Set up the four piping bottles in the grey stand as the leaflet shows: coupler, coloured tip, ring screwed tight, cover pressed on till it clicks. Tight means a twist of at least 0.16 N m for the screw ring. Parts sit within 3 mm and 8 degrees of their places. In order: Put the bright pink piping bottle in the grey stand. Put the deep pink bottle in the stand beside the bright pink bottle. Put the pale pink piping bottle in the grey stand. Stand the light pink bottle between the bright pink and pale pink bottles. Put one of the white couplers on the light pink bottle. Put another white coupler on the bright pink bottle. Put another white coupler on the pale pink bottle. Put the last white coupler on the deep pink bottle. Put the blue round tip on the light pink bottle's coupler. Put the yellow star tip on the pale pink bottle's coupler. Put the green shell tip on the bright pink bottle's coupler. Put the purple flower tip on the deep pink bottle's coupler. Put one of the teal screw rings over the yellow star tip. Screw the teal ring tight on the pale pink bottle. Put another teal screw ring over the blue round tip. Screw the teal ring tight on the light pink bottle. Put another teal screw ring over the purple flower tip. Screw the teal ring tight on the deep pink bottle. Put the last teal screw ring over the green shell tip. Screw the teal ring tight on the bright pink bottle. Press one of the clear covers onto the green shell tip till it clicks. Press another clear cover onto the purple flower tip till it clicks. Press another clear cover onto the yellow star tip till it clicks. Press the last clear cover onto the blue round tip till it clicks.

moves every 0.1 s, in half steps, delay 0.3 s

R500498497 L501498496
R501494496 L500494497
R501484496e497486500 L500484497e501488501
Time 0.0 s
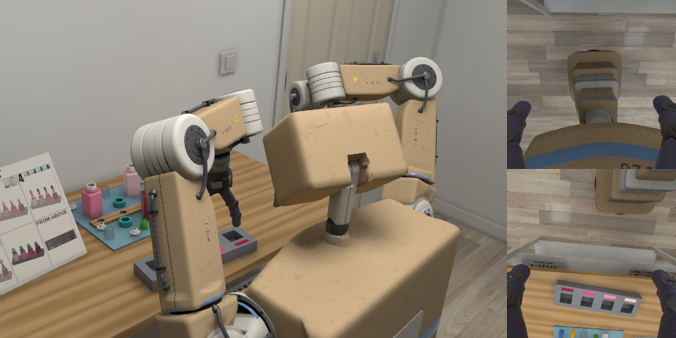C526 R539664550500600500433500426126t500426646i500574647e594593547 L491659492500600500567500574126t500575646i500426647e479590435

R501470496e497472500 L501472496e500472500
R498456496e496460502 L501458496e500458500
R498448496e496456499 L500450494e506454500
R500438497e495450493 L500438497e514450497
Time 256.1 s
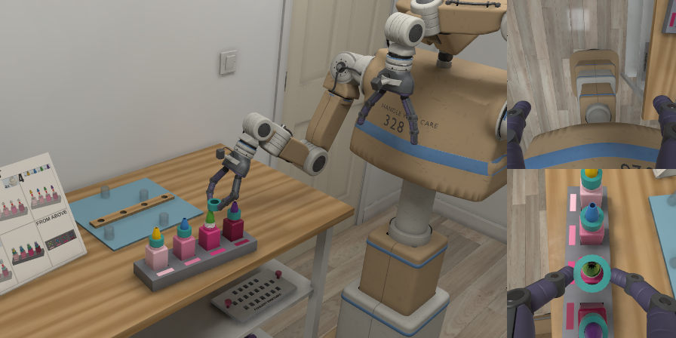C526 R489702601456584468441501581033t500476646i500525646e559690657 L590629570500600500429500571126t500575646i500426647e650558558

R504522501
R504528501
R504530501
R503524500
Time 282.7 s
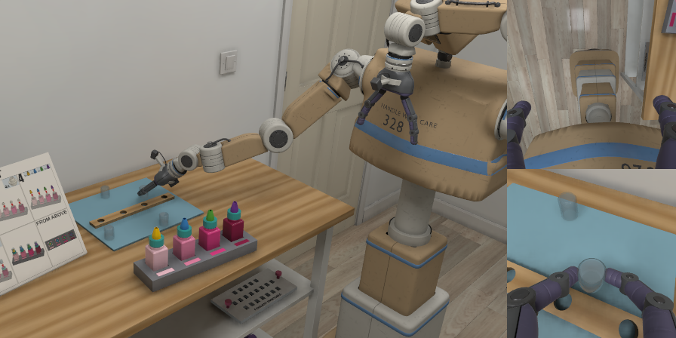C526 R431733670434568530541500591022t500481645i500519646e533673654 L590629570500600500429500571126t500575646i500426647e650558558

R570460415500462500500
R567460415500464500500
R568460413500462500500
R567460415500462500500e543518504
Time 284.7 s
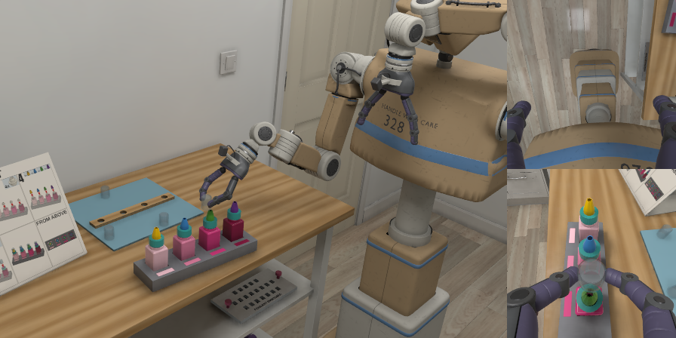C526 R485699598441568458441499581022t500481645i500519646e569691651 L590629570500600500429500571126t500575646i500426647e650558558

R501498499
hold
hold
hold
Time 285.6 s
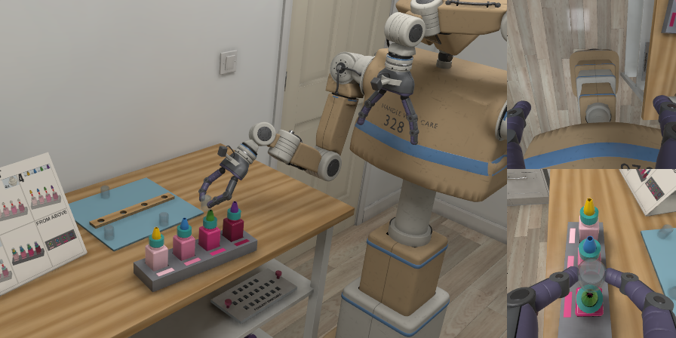C526 R484699598441568457441499581022t500481645i500519646e569691650 L590629570500600500429500571126t500575646i500426647e650558558

R510498504e502508537
R516500509e508510542
R520504513e515510525
R519500509497498500500e521506503
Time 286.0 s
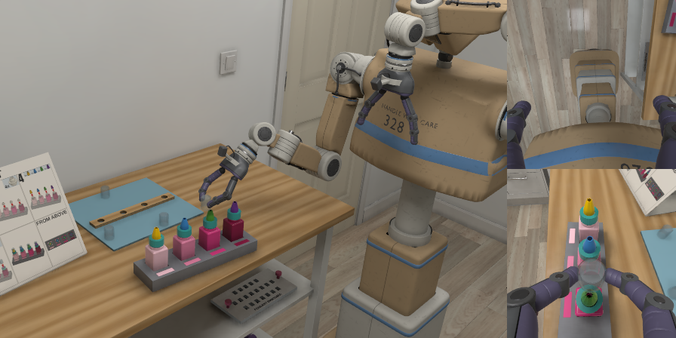C526 R484699598441568457441500581022t500481645i500519646e569691651 L590629570500600500429500571126t500575646i500426647e650558558

R514502505e517504502
R509506502e511502497
R506514500e515500489
R503524500e518500489
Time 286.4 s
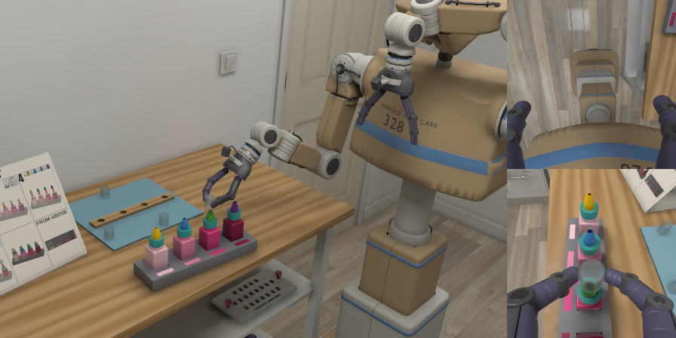C526 R487700600441568457441500581022t500481645i500519646e571693658 L590629570500600500429500571126t500575646i500426647e650558558

R503528500e521500489
R503528500e521500489
R504518501e512500492
R504508501e506500497
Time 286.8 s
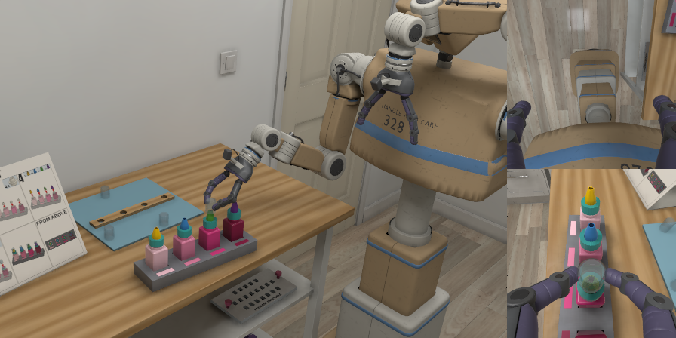C526 R488704600441568457441500581022t500481645i500519646e574694657 L590629570500600500429500571126t500575646i500426647e650558558

R503508500e504500498
R503514500e506498497
R504518501e508500497
R504524501e508500497
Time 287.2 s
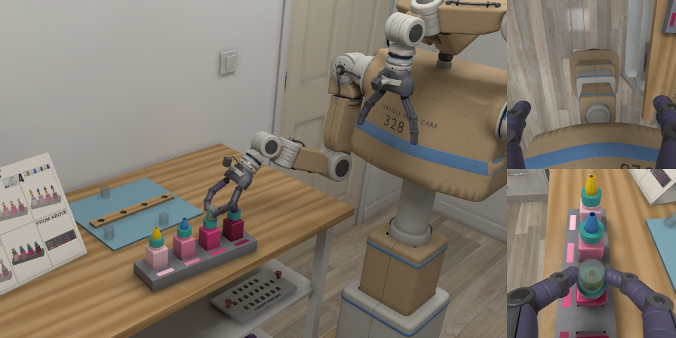C526 R488708600441568457441500581022t500481645i500519646e578694655 L590629570500600500429500571126t500575646i500426647e650558558

R503524500i500465482e506500497
Re503500497
R504510501
R503498503
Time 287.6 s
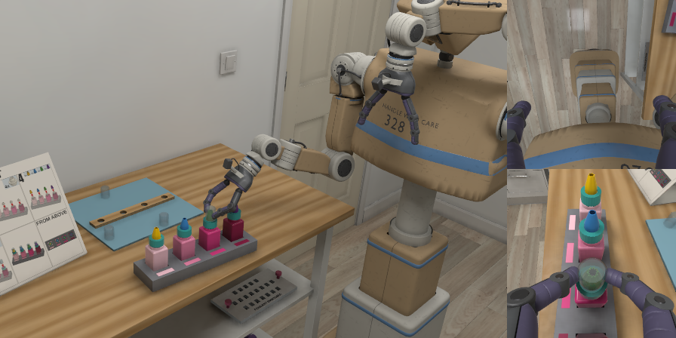C526 R488710600440567456441500581022t500481645i500520646e580694655 L591629570500600500429500571126t500575646i500426647e650558558

R501496501
hold
R504498501
hold
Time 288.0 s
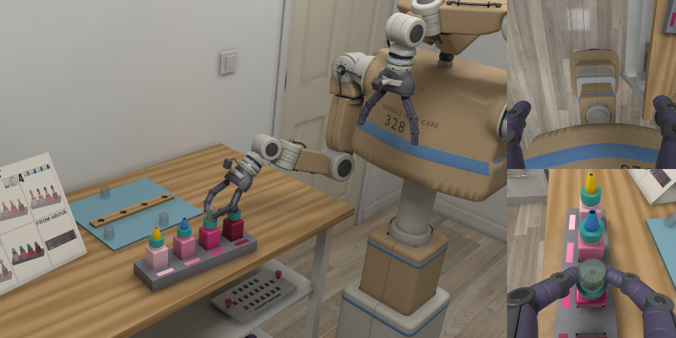C526 R488709600440567457441500581022t500481645i500520646e579694655 L590629570500600500429500571126t500575646i500426647e650558558

Rt500521491i500468485
Rt500509497i500486495
R504496501t500499500i500501500
R504494501t500497500i500503500
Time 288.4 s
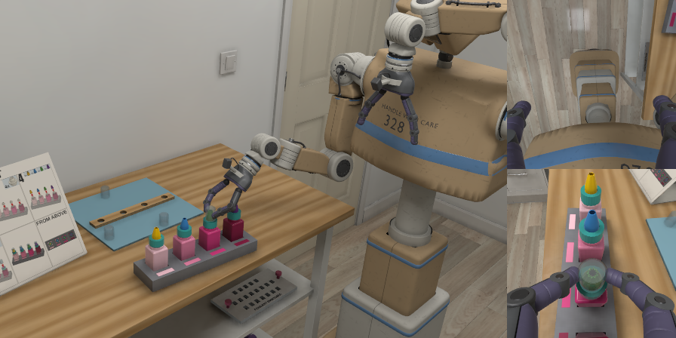C526 R488709600441568457441500581022t500481645i500520646e579694655 L590629570500600500429500571126t500575646i500426647e650558558

R503492500t500496500i500504500
R503474500t500494500i500505500
R501452501
R496440507501502499500
R487440515501504499500t500498500
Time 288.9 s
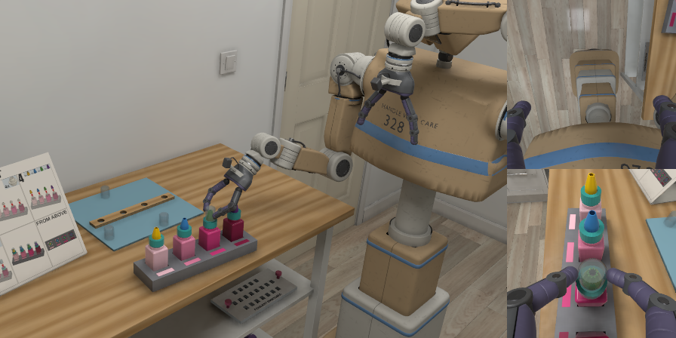C526 R488708600441568457441500581030t500477645i500524646e578694655 L590629570500600500429500571126t500575646i500426647e650558558

R466468534504510496500
R447502552507516490500
R435532565508520488500
R435550565505520488500
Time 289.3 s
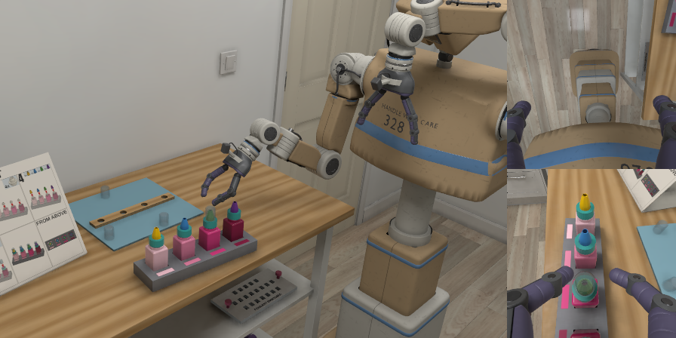C526 R486698602440569458443500582038t500473645i500527646e570693658 L590629570500600500429500571126t500575646i500426647e650558558

R438560565507520490500
R439562564507520490500
R438564565507520490500
R436566564507520490500
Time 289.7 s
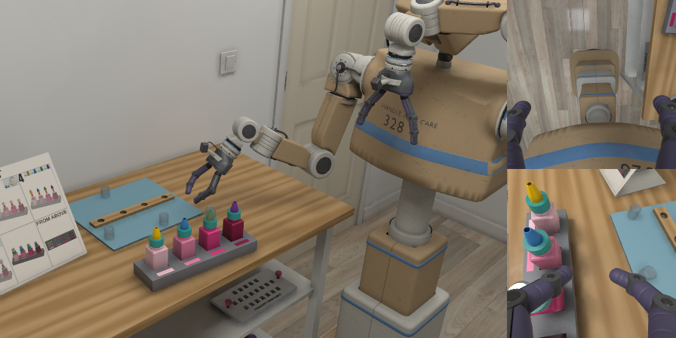C526 R472706615442575469454501589038t500472645i500527646e565691654 L590629570500600500429500571126t500575646i500426647e650558558

R443560559505518491500
R449552553504516493500
R461540543503514494500
R474526531503510494500
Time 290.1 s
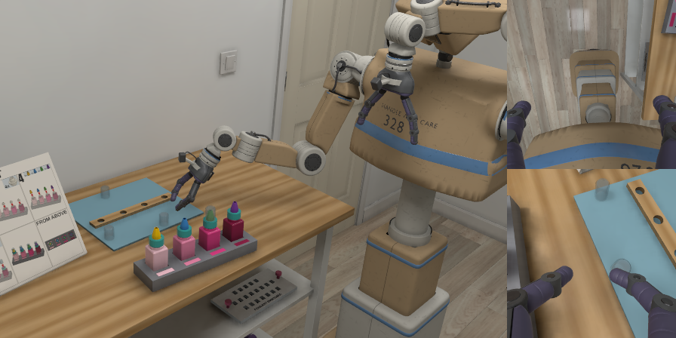C526 R459720628445581480466500594038t500472645i500527646e558688653 L590629570500600500429500571126t500575646i500426647e650558558

R488512516
R497500506
hold
hold
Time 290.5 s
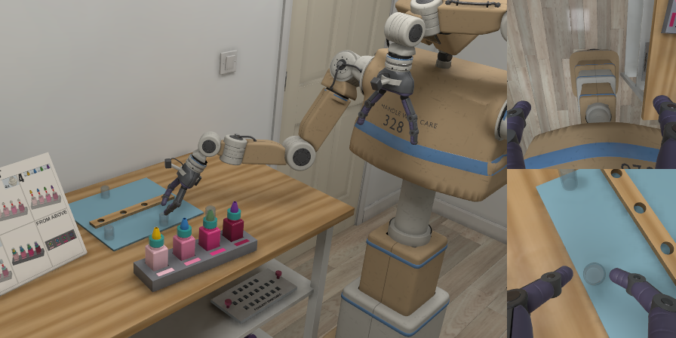C526 R452728636448584485474500596038t500472645i500527646e550685653 L590629570500600500429500571126t500575646i500426647e650558558

R503520500
R501540501
R503544500500500503500
R503534500
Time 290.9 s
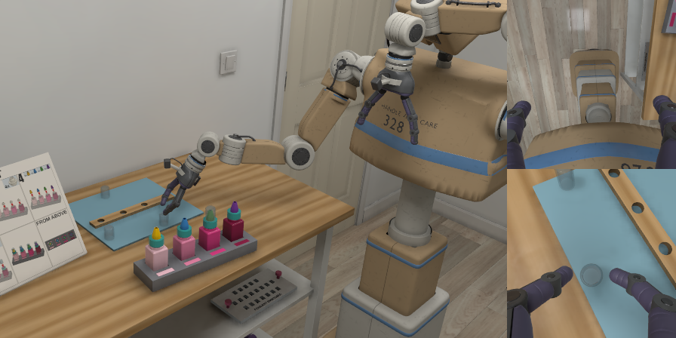C526 R451728636448584486474500597038t500472645i500527646e549685653 L590629570500600500429500571126t500575646i500426647e650558558

R503518500
hold
hold
hold
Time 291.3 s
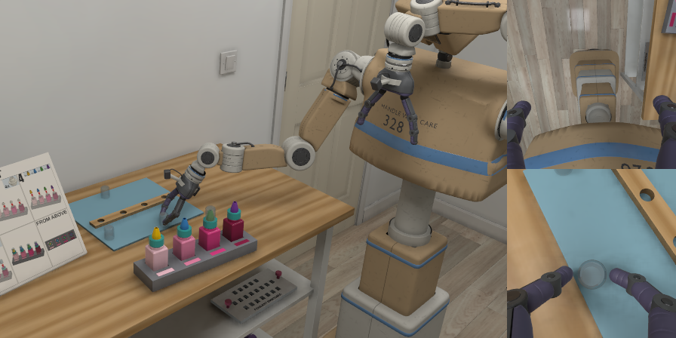C526 R451738636447584486474500596038t500472645i500527646e550685653 L590629570500600500429500571126t500575646i500426647e650558558

Rt500504500i500496500
R504496501
Ri500496500
Rt500504500i500496500
Ri500496500
Rt500504500i500496500
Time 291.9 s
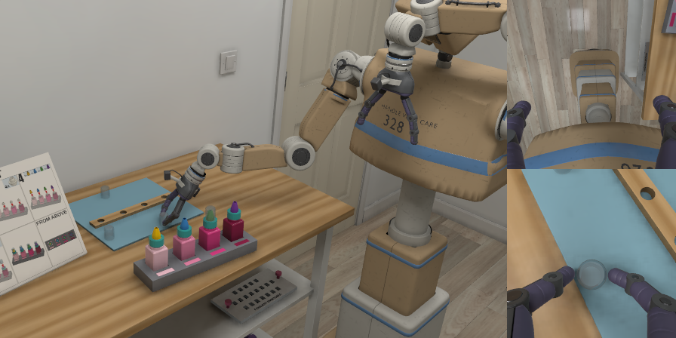C526 R451738636447584486474500597033t500475645i500525646e550685653 L590629570500600500429500571126t500575646i500426647e650558558

Ri500495499
Rt500512496i500481493
Rt500521491i500468485
Rt500524489i500465482
R503494500t500525488i500465482
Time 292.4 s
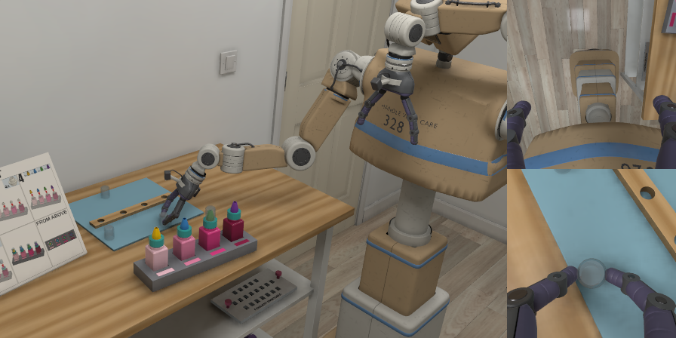C526 R451738637447584486474500597026t500478646i500521647e550685653 L590629570500600500429500571126t500575646i500426647e650558558

R503490500
R510480495t500525489
R521466489500496500500e510506507
R540452480500492500500
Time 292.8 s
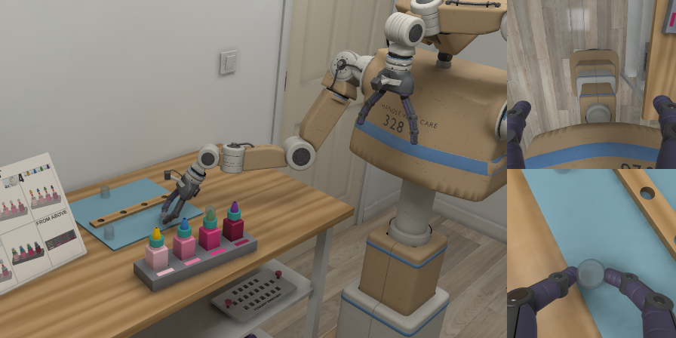C526 R451738636447584486474500597022t500480645i500519646e550685653 L590629570500600500429500571126t500575646i500426647e650558558

R561440466500486500500
R579436455500484500500
R586434451500482500500
R587434449500480497500
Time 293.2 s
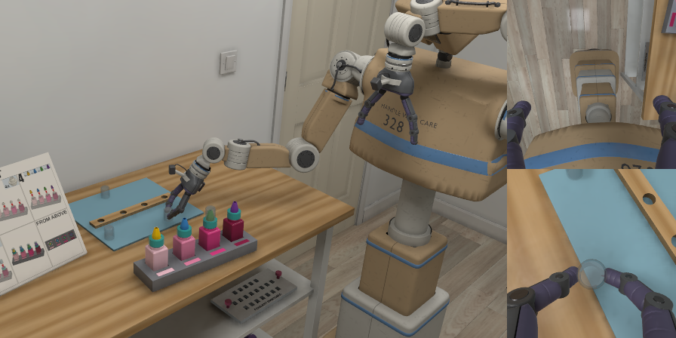C526 R456731634447583484470500596021t500481645i500518646e553687654 L590629570500600500429500571126t500575646i500426647e650558558

R584434450500480497500
R583434451500482500500
R584434452500482500500
R583438454500482497500
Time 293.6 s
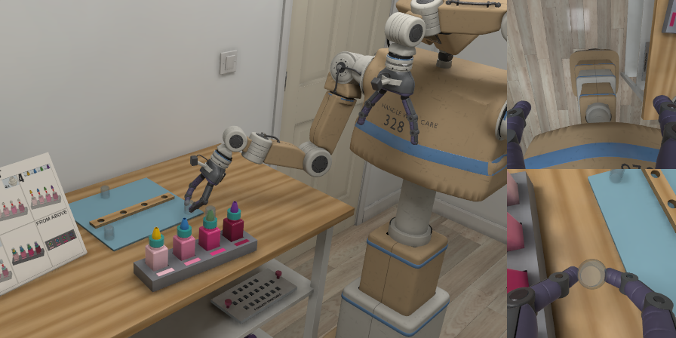C526 R473717623450584478458500591022t500481645i500519646e563691656 L590629570500600500429500571126t500575646i500426647e650558558

R576442456500482497500
R559454465499486499500
R546464474499490499500e497498489
R529476483499494499500
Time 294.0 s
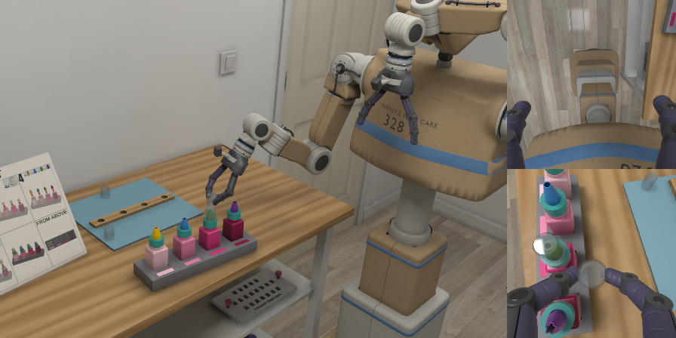C526 R490705614453584472448499585022t500481645i500519646e563692664 L590629570500600500429500571126t500575646i500426647e650558558

R515488492500496500500
hold
R503496500
hold
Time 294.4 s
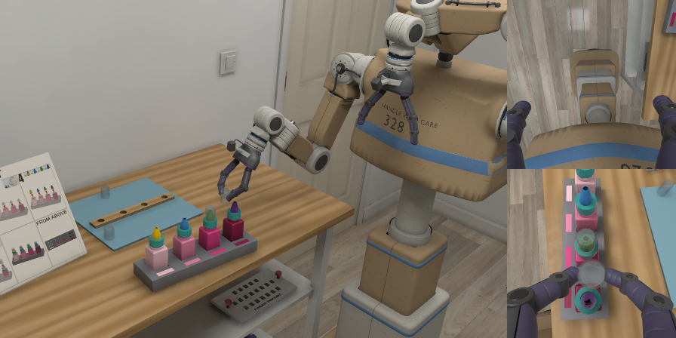C526 R497699609455583469443500582022t500481645i500519646e562692664 L590629570500600500429500571126t500575646i500426647e650558558

R512498505
R525500514
R534502523
R534502523
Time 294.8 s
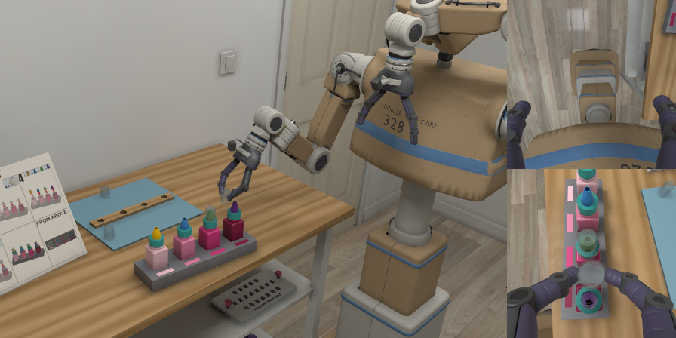C526 R497699609455583468442500582022t500481645i500519646e562692664 L590629570500600500429500571126t500575646i500426647e650558558

R526504516
R515506508
R506512503501500499500
R503520500
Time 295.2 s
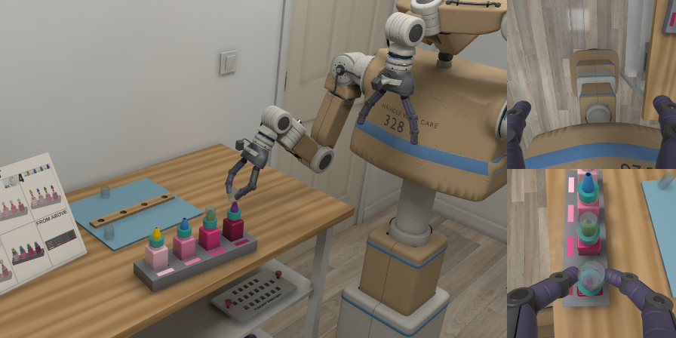C526 R503700613455583468442500582022t500481645i500519646e566693669 L590629570500600500429500571126t500575646i500426647e650558558

R503526500
R503528500
R503522500
R503512500
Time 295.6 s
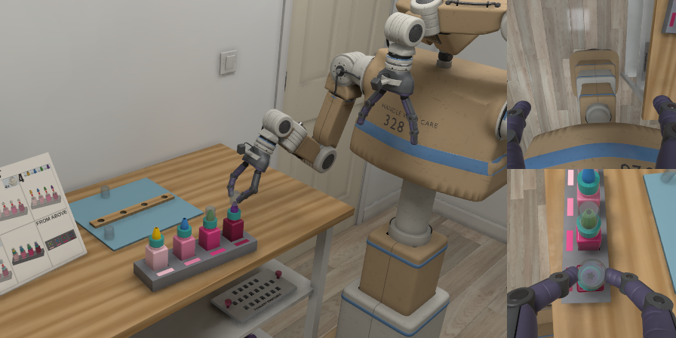C526 R504704613455584469442500582022t500481645i500519646e568694670 L590629570500600500429500571126t500575646i500426647e650558558

R503508500
R503510500
R504516501
R504522501
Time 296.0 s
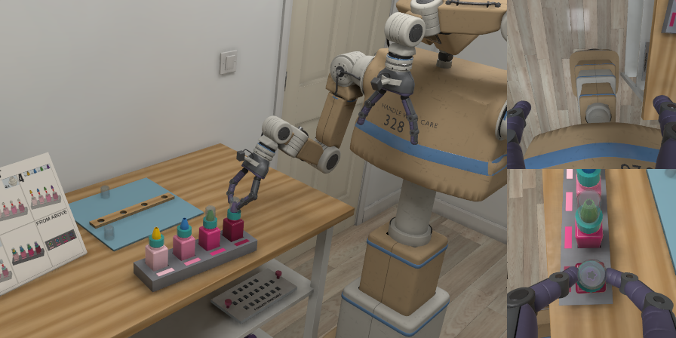C526 R504708613455584469442500582022t500481645i500519646e572694671 L590629570500600500429500571126t500575646i500426647e650558558

R503524500
hold
R503514500
R501500501
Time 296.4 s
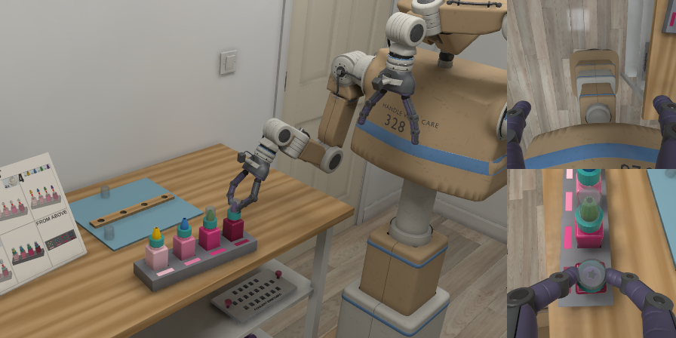C526 R504709613454583468442500582022t500481645i500519646e573694672 L591629570500600500429500571126t500575646i500426647e650558558

R501494501
hold
R503496500
hold
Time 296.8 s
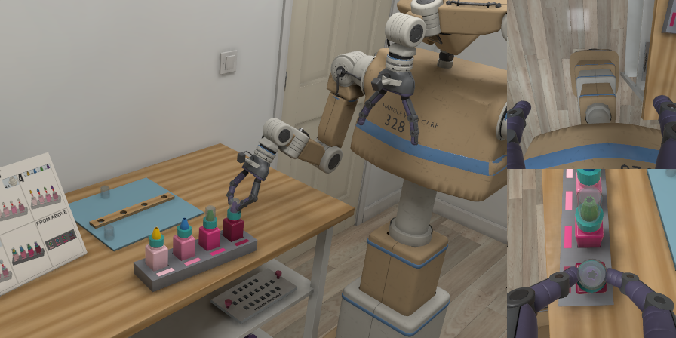C526 R504709613455584469442499582022t500481645i500519646e573694672 L590629570500600500429500571126t500575646i500426647e649558558

hold
R503496500t500512496i500481493
R503494500t500500499i500499500
Rt500498500i500502500
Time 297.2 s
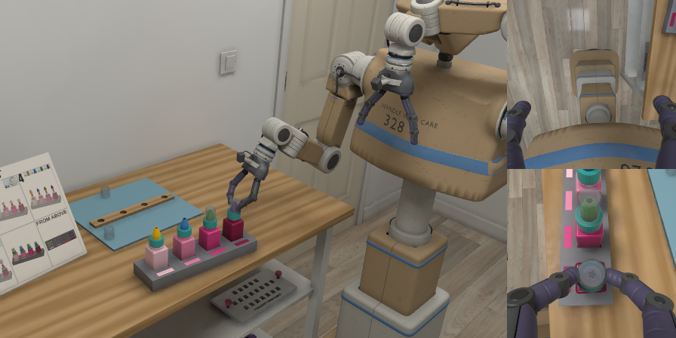C526 R504709613455584469442500582022t500481645i500519646e572694671 L590629570500600500429500571126t500575646i500426647e650558558

R503490500t500496500i500504500
R504468501t500495500i500506500
R503446503t500494500i500506500
R495438509499502501500t500496500i500504500
R485446519499504501500
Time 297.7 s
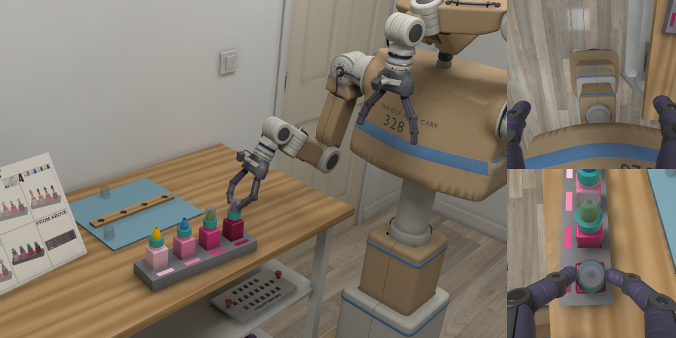C526 R504708613455584469442500582029t500477645i500522646e572694671 L590629570500600500429500571126t500575646i500426647e650558558

R468474544499512501500
R451504566499520504500
R439522582497524506500
R434528586496524507500
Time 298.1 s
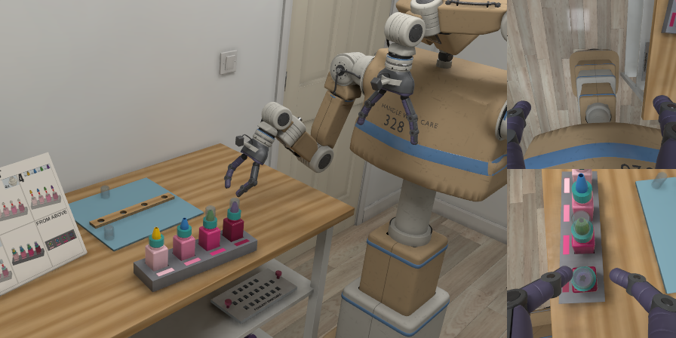C526 R502697616454583469444500583039t500472645i500527646e566693669 L590629570500600500429500571126t500575646i500426647e650558558

R434530586498524509500
R433530585499526507500t500500501
R432530589500526508500
R432530589500526508500
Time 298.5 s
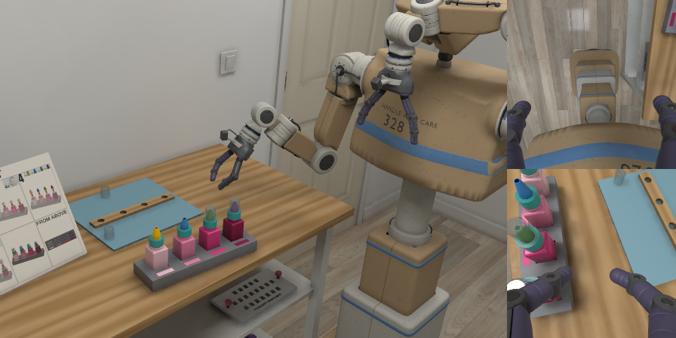C526 R489702633447581474457501590039t500472645i500527646e569694669 L590629570500600500429500571126t500575646i500426647e650558558

R433530591500526508500
R433530588500526508500
R434530586500526508500
R436530585502526507500
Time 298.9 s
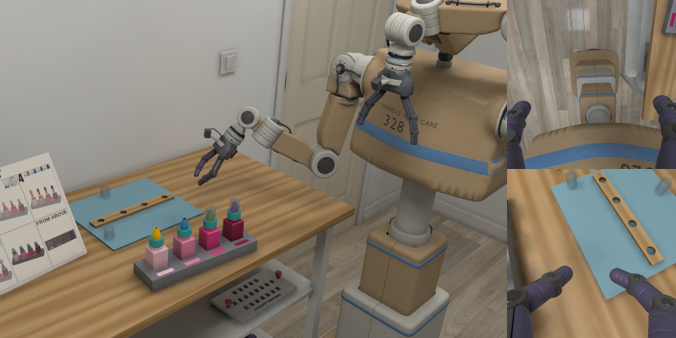C526 R474709650440578483474501596039t500472646i500527646e570693659 L590629570500600500429500571126t500575646i500426647e650558558

R436528588502526507500
R435528589502526507500e444480511
R434528586502526510500e444482522
R434526586502524510500
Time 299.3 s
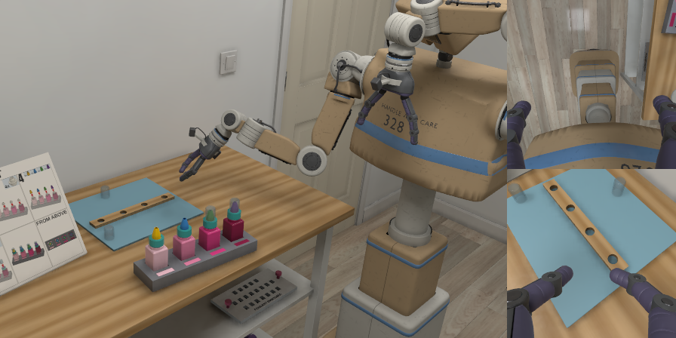C526 R460715668435575493490501600039t500472646i500527646e561688648 L590629570500600500429500571126t500575646i500426647e650558558

R434526586503524508500
R436526582502524507500
R438524579502524507500
R447520570502520507500
